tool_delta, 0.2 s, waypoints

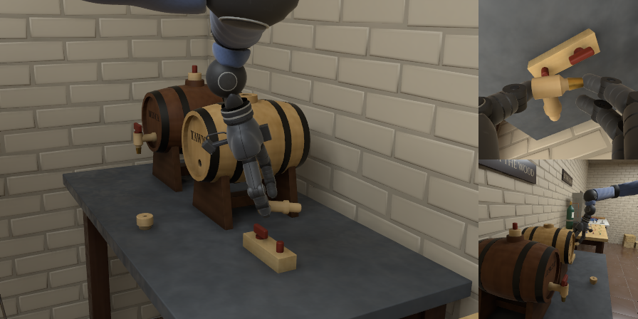R 56 379 1096, 30 95 12, 5 -14 99, 53, tips 0 -39 176, 15 39 178, -15 35 178. Camera 521, 0 26 97, 100 -1 0

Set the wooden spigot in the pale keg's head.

R553514465497503491483t500510498i500491499m500494500
